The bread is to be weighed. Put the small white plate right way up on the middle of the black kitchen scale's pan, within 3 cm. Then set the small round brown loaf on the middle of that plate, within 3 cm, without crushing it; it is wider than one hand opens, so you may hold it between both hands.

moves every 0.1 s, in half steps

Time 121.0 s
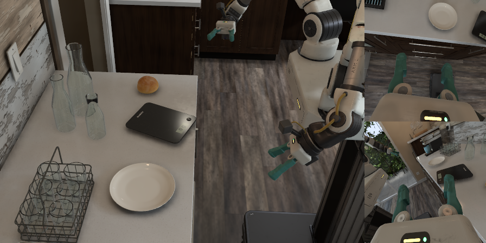C538 R538682606468507406406512533072e595616628 L557679433432573506517508598072e615587482

R502498500500500500495 L502500500500500500495
R499498492500502498500 L498500500502498500500
R493500479499504492491 L492500503506496499491
R483502454498508484500 L481502507514490498500
R474502431496514474495 L469506510520484497495
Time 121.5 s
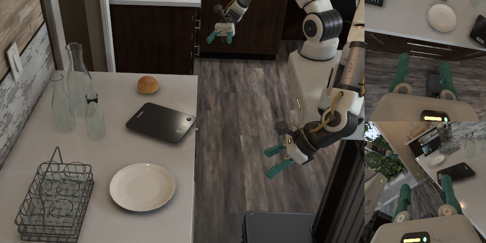C538 R536683600465508407409520536059e594615626 L554680434433574508512501599059e614587481

R468502414496518468500 L462508514526480496500
R465502408497518466495 L460508516528480496495
R464504404497520464500 L458506518528480496500
R464504404495520464496 L458506518528478496495
R465504406495520466500 L458506518530478496500
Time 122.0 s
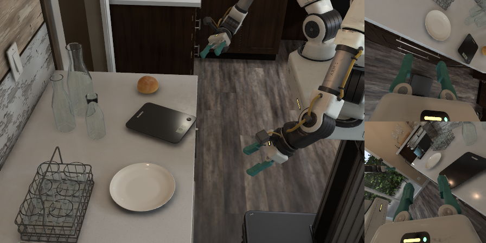C538 R527684579454516412425545548049e590608616 L544682438434574513495479598048e610588477

R464504404495520464495 L458506518530480496496
R464504404497520464500 L458506516528480498500
R466502404497520464495 L458506516528478498495
R467502406495522464500e485490464 L458506518528478496500
R466504404495522464495e481496466 L460506518528478496495
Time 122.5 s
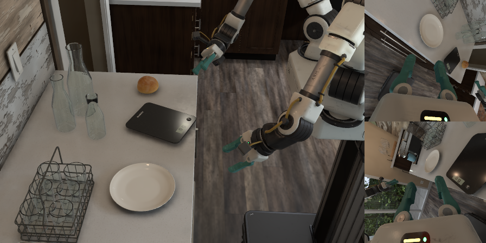C538 R516686551446530421455569556035e585604606 L531685443434572520474453584035e605590472

R465504406495520464500 L458506518528480496500
R467502406497520464496 L458506518528480496496
R467502406497520464500 L458506518528478496500
R466502404495520464495 L458504518528478496495
R467504406495522464500 L458504520528478496500
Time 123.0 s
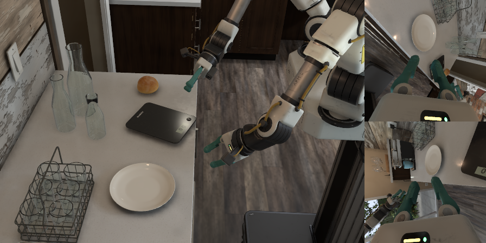C538 R507687529445543428486580558025e578606596 L521687447432570524459437566025e599593468

R467504406495522466495 L458504518528478498495
R467502406495520466500 L458506518528480498500
R467500406495520464500 L458506518528480496500
R467500410495520466500 L460504518528480496500
R470502413496520468500 L462504517526480496500
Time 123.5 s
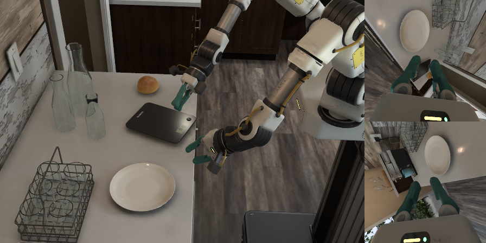C538 R497689502449558436525581554020e569613583 L508689452430565529445424536020e592597464

R476500429496516472500 L468502517522484497500
R483498450497512480497 L480500513516488498497
R490498473499506490500 L489498508508492501500
hold
L503498504500500500500
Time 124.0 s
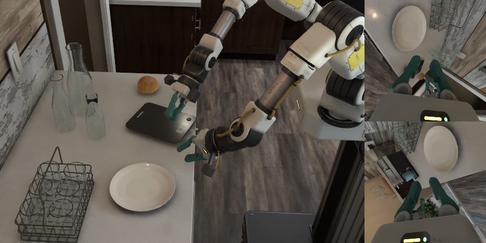C538 R493689493453563438538578550017e565619576 L503689454428563530442422524018e589599463

hold
L502498502
hold
hold
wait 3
R505496503 L505494503
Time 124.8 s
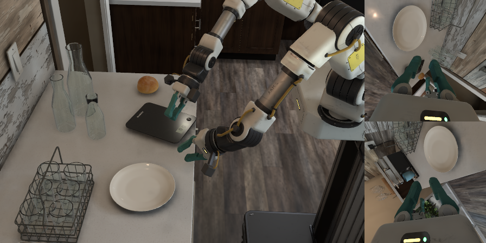C538 R493689493453563438538578550017e565619576 L503689454428563530442422524017e589599463

hold
R503496504 L505496503
R503496504
hold
hold
R502504502 L502504502e503508493
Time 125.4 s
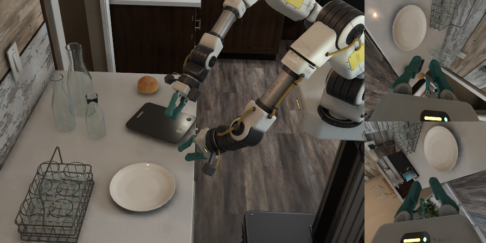C538 R493689493453563438538578550017e565618576 L504689454428563530442422524017e589599463

R502514502e499518496 L502514502e503520493
R502528502e500532498 L502528502e501532496
R502540502e500542498 L503540504e498542498
R503552504e498550498 L503550504e495548497
R502552502e497550496 L503552504e495550495
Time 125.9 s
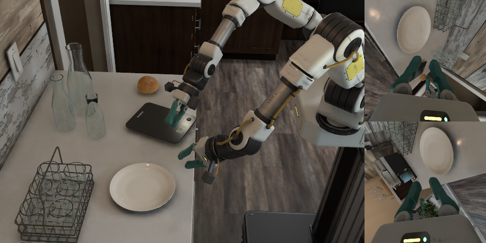C538 R493696493453563438538578550017e565626576 L504696454428563530442422524017e590607462

R502546502e498548498 L502546502e497548496
R502540502e498546500 L502542502e498546498
R505540503e498544502 L502540502e498544500
R505542503e498546500 L502540502e498544500
R502542502e498546500 L502540502e498544500
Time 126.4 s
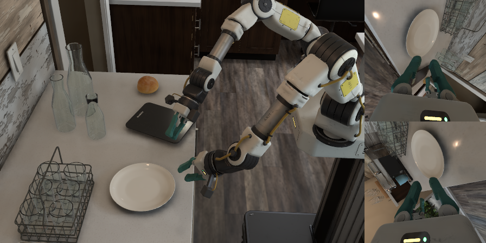C538 R494710493453563438538578550017e565638575 L504710454428563530442422524017e589619461

R502540500e498546500 L502540502e500544498
R502538502e498544500 L502540502e500544500
R502540502e500544500 L504540501e500544500
R502542502e498546500 L503540504e498544500
R502540502e498546500 L502540502e498544500
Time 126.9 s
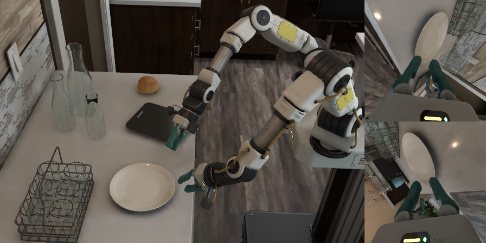C538 R494721493453563438538578550017e564649575 L504721454428563530442422524017e589630461

R502538502e500544502 L502538502e500544500
R502530502e501542504 L502532502e503540504
R502520502e501532504 L502520502e503530506
hold
hold
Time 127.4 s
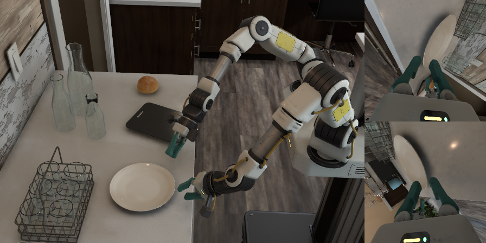C538 R493728493453563438538578550017e565658576 L504728454428563530442422524017e590638462

hold
hold
hold
R497508496 L495508505
R492516489500502500500 L487516508
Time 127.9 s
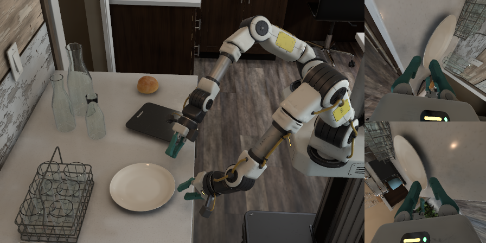C538 R493729493453563438538578550017e565658575 L503729454428563530442422524017e589639462

R483528478 L475528512
R478532471 L467532513
R478528473 L466526515
R483516476 L470514516
R487504478 L476504516
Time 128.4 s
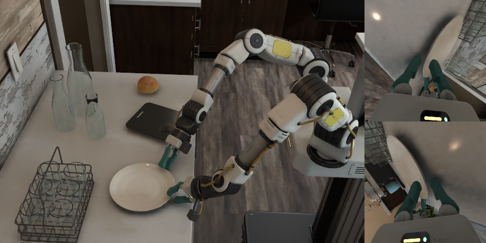C538 R488736486452563439539577550017e561667569 L495736457429563530442422524017e583645459

R487500480498500500500 L480500513
R490498487 L483498508
R493500493 L489498506
R497498496 L497498505
L501498504
